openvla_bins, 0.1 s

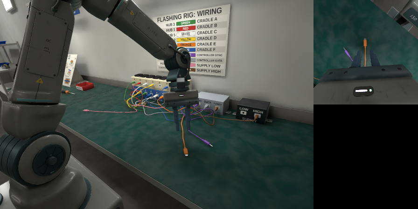R 89 75 560, 9 99 8, -100 9 0, 26. Base. Camera 382, -9 -91 -40

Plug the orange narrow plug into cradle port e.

129 140 126 128 134 131 60 128 128 128
